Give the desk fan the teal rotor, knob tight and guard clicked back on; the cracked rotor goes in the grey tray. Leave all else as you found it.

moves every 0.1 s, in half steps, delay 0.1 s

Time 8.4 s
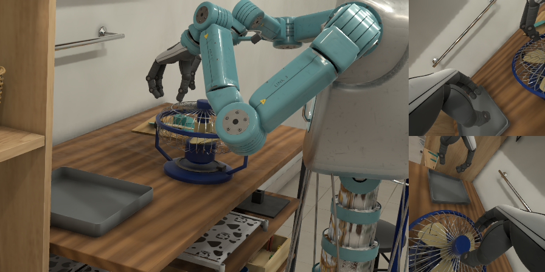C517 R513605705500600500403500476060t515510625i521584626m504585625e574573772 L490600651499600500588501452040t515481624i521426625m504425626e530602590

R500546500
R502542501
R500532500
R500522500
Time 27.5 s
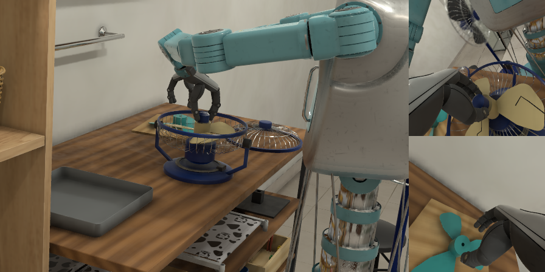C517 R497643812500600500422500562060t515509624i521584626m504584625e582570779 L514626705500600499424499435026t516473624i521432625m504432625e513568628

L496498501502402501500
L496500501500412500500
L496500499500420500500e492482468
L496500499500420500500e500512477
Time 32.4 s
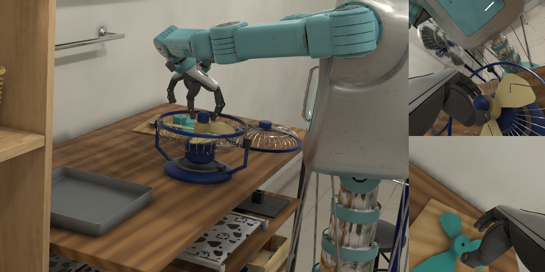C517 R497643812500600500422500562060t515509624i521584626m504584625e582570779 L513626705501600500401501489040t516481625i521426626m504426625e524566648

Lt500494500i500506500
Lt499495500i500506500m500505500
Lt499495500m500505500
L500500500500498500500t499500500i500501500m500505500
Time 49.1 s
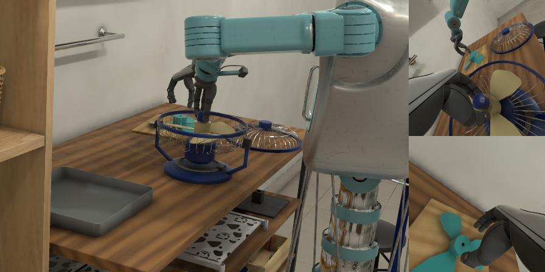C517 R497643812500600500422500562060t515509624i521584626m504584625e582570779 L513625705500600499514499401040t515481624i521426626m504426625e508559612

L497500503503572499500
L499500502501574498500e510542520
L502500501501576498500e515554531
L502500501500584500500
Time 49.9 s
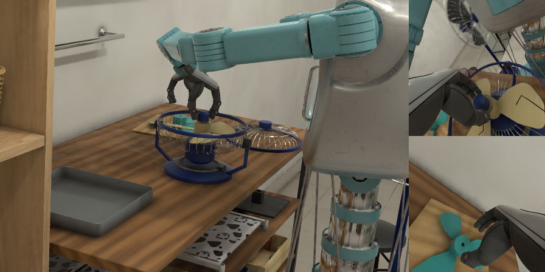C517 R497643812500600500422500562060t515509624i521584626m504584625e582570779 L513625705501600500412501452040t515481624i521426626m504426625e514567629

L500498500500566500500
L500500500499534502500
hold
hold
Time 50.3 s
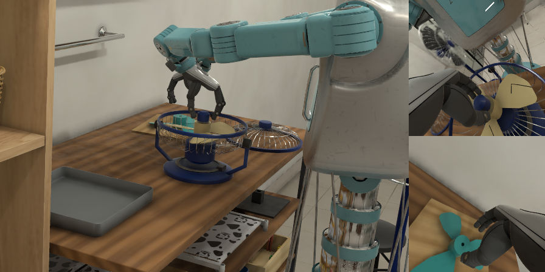C517 R497643812500600500422500562060t515509624i521584626m504584625e582570779 L514625705501600500401501489040t515481624i521426626m504426625e524565648

L498500499
hold
hold
Lt500497500i500504499m500502500
Lt500495500i500506499m500504500
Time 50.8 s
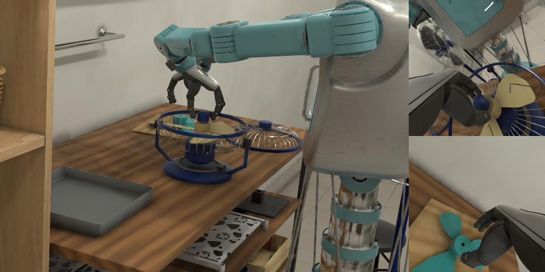C517 R497643812500600500422500562060t515509624i521584626m504584625e582570779 L513625705501600500401501489040t515481624i521426626m504426625e524565648

L500500500500498500500t500495500i500506500m500504500
Lt500495500m500504500
Lt500496500i500499500m500504500
L500500500500494500500t500501500m500504501
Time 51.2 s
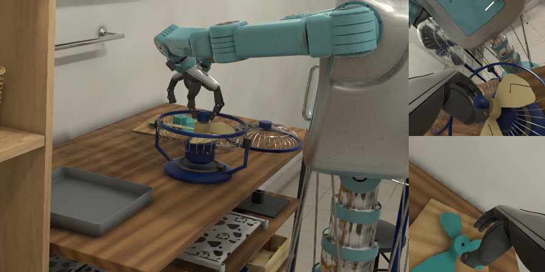C517 R497643812500600500422500562060t515509624i521584626m504584625e582570779 L513625705501600500401500488030t515476624i522431626m504431625e523565647

L500500500500476500500t500499500i500502500m500499501
L500502500500456500500t501493498i499507499m500501499e460508433
L498502499500426500500t501485496i499511498m500503498
L498500499500404500500t502481495i499513497m500505498
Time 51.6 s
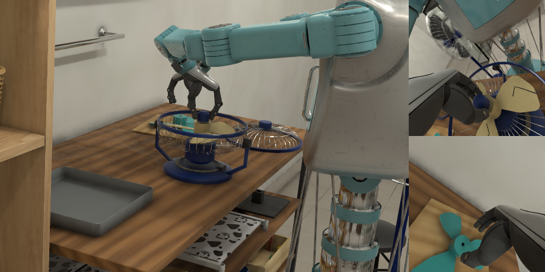C517 R497643812500600500422500562060t515509624i521584626m504584625e582570779 L513625705500600499406500466028t515475624i521431626m504432625e519566640

L500498500502394501500e461500384
L500498500502396501500i499513497m500505499
L500498500502404501500i499513496
L498498499503414499500
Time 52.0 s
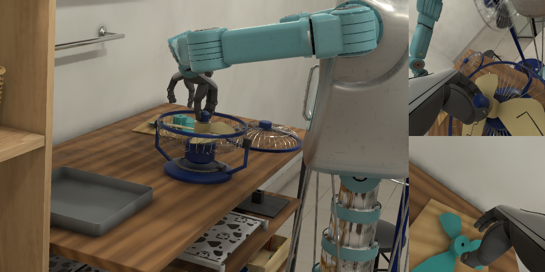C517 R497643812500600500422500562060t515509624i521584626m504584625e582570778 L513625705499600499453499412026t515473624i521432626m504433625e510566618

L500498500501420498500e490478469
L500498500501420498500e499508480
L500498500500416500500
L497498501500412500500
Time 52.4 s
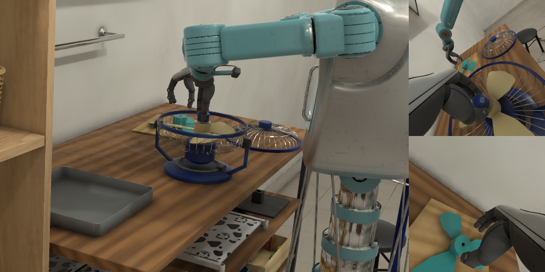C517 R497643812500600500422500562060t515509624i521584626m504584625e582570779 L514625705501600499509499400025t515473624i521432625m504433625e508563611

L497498501502402501500
L497498501502390501500
L497496501501384503500
L497496501499382502500e532530588
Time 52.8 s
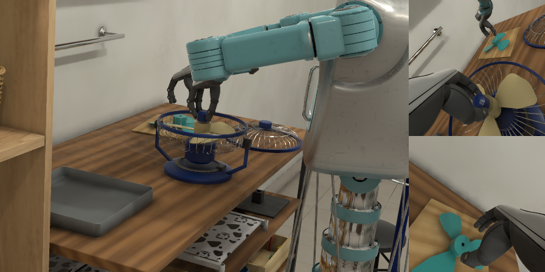C517 R497643812500600500422500562060t515509624i521584626m504584625e582570779 L514625705501600500572499431025t515473624i521432625m504433625e511570615

L497494501499382502500
L497494501499382502500e541504600
L498494499499384502500e539478599
L498492499499388502500e537458592
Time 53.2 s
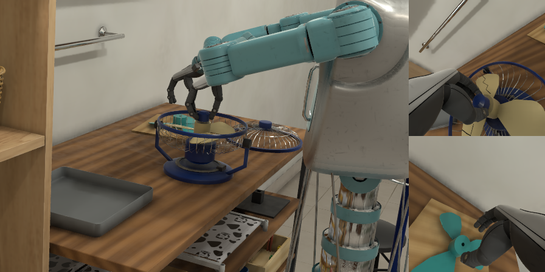C517 R497643812500600500422500562060t515509624i521584626m504584625e582570779 L514625705501600500600499508026t515474624i521432625m504433625e519576634

L496492499499424502500e525464560
hold
hold
hold
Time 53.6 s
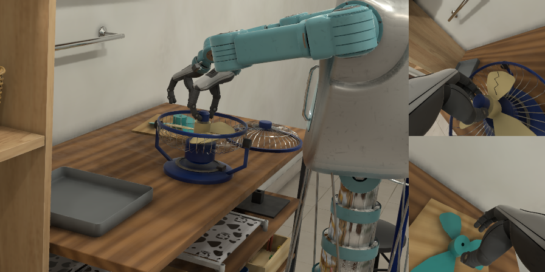C517 R497643812500600500422500562060t515509624i521584626m504584625e582570779 L514625705501600500587499549026t515474624i521432625m504433625e524570646

hold
L496494499t501490498i500507499m500502499
L496498499499504502500t500499500i500501500m500501500
L498498499500524500500t500501500i500499500m500499500
L498498499500548500500t500501500i500498500m500498500
L498500499500580500500t500501500i500498500m500497500
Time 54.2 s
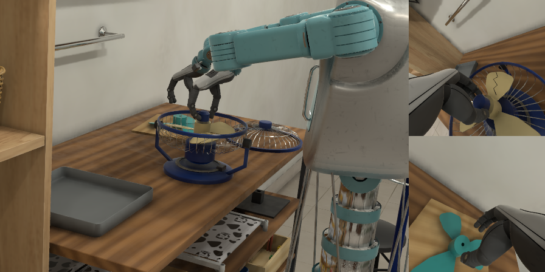C517 R497643812500600500422500562060t515509624i521584626m504584625e582570779 L513625705500600500592500540029t515476625i521431626m504433625e523570645

L499502497498602499500t500501500i500497500m500497500e454492420
L499502497498614499500t500504499i500495500m500494500
L501500498501618498500t500504499
L501500498501618498500t500504499i500498500e463470406
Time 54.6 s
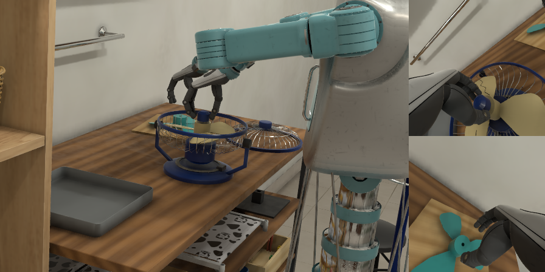C517 R497643812500600500422500562060t515509624i521584626m504584625e582570778 L513625705500600499595500470037t515480624i521427626m504428625e515568631

L503502499501616498500t500501500
L503502499501610498500
L503500499501604498500e486462455
L500500500501594498500
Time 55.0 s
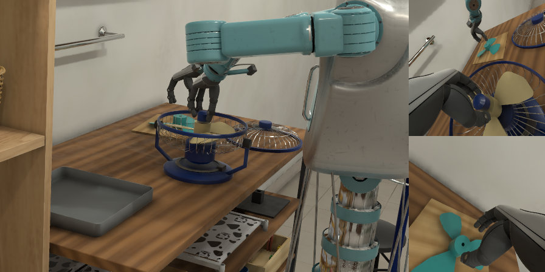C517 R497643812500600500422500562060t515509624i521584626m504584625e582570778 L514625705500600499544499410041t515482624i521426626m504426625e509562615

L497498501501582498500t500499500
L497498501503572499500
L499498502503570499500
L499500502501574498500e509550516
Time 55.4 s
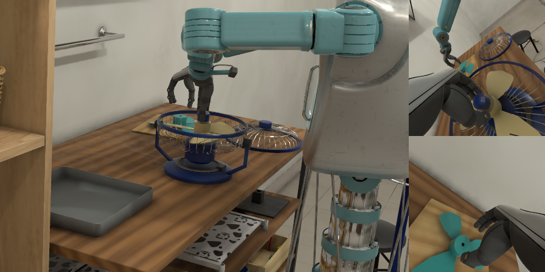C517 R497643812500600500422500562060t515509624i521584626m504584625e582570779 L513625705500600499489499401040t515481624i521426626m504426625e507556613

L501500503501578498500e517570529
L502502501500584500500
L503502499500598500500
L502500501500606500500
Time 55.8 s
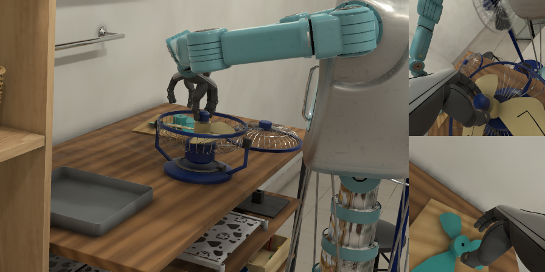C517 R497643812500600500422500562060t515509624i521584626m504584625e582570779 L513625705500600499436500423040t515481624i521426626m504426625e510566619

L502500501500600500500
L500500500500590500500
L498498499499566502500
L500498500499534502500
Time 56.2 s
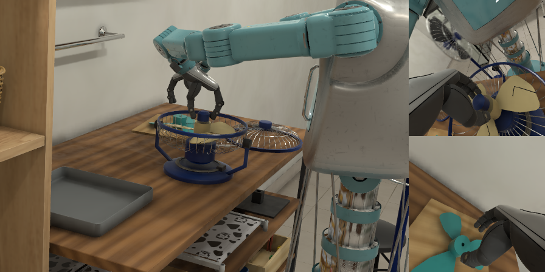C517 R497643812500600500422500562060t515509624i521584626m504584625e582570779 L514625705502600500402502480040t515481624i521426626m504426625e520566641

hold
hold
hold
Lt500498500i500503500m500503500
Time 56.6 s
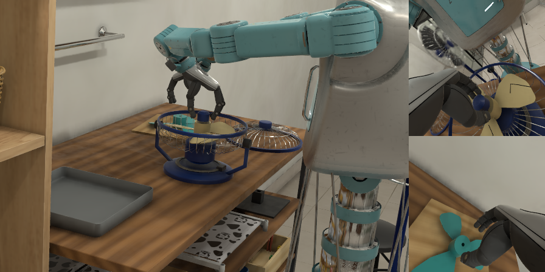C517 R497643812500600500422500562060t515509624i521584626m504584625e582570779 L513625705501600500401501489040t515481624i521426626m504426625e524565648

Lt500496500i500506500m500505500
Lt500496500m500505500
L500500500500498500500t500496500i500506500m500505500
Lt500496500i500501500m500505500
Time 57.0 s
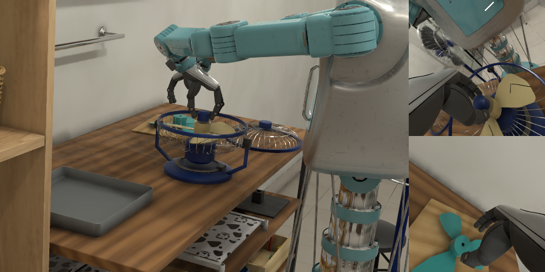C517 R497643812500600500422500562060t515509624i521584626m504584625e582570779 L513625705501600500401501489032t515477624i521430626m504430625e524565648

L498500499500494500500m500505500
L498500499500476500500t499500500i500503499m500501500e473500463
L498502499499454502500t500494499i500508498m500502499
L498500499500426500500t501487497i499512497m501504498
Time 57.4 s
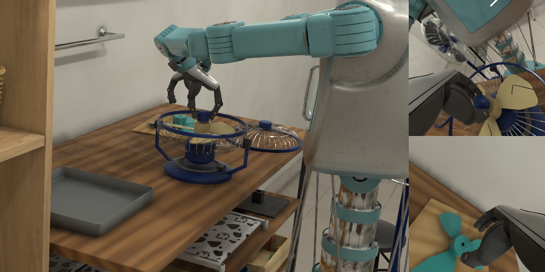C517 R497643812500600500422500562060t515509624i521584626m504584625e582570779 L513625705500600499403500477029t515476624i521431626m504433626e521565644

L498500499502404501500t502482495i499514496m501506497e449508380
L498498499502394501500
L498498499502394501500i499515496m500506498e468474404
L498498499502404501500
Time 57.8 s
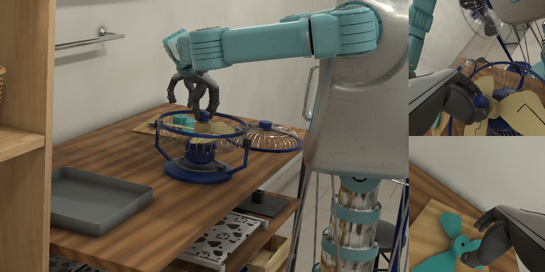C517 R497643812500600500422500562060t515509624i521584626m504584625e582570779 L513625705500600499438499422025t515474624i522433625m504434625e511566623

L498498499503416499500
L498498499501424498500t503484496m500506498
L498498499500426500500e496494482
L500498500500422500500e504542482
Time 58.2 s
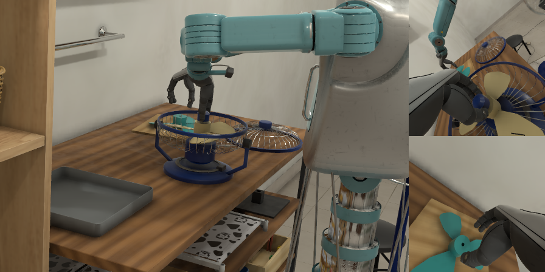C517 R497643812500600500422500562060t515509624i521584626m504584625e582570778 L514625705501600499492499400025t515474624i522433625m504434625e508558613

L498498499502418501500e514572490
L498498499499406502500
L498498499499394502500
L498496499499384502500
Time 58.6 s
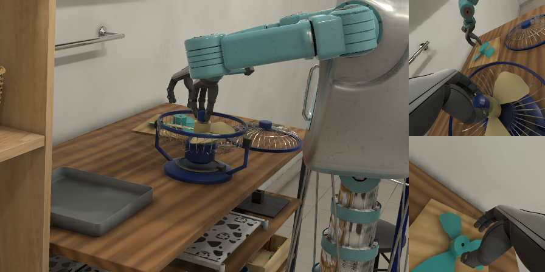C517 R497643812500600500422500562060t515509624i521584626m504584625e582570778 L514625705501600499551499414025t515474624i522433625m504434625e510569612

L498496499499382502500e529532585
L498494499499382502500e534518595
L500494500499384502500e538502601
L500494500499384502500e541484600
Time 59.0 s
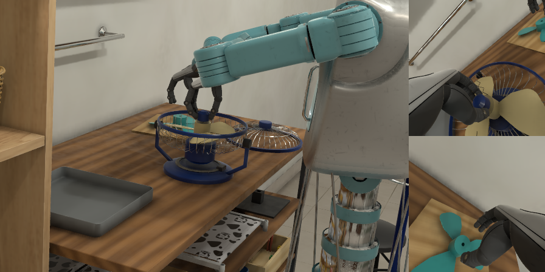C517 R497643812500600500422500562060t515509624i521584626m504584625e582570779 L513625705502600500598498481025t516475624i522433625m504435625e516575627

L500492500497384501500e540464597
L500492500499412502500e530462572
L500492500499458502500
L501492498499490502500
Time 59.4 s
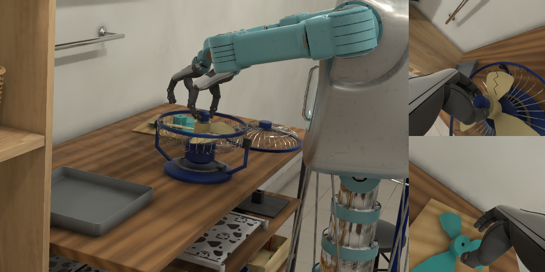C517 R497643812500600500422500562060t515509624i521584626m504584625e582570779 L513625705501600500588499548026t515475624i522433625m504435625e524571645

hold
hold
L498496499t501487497i499509498m500503499
L498498499500504500500t500496499i500503499m500501499
L498498499500524500500t500501500i500499500m500499500
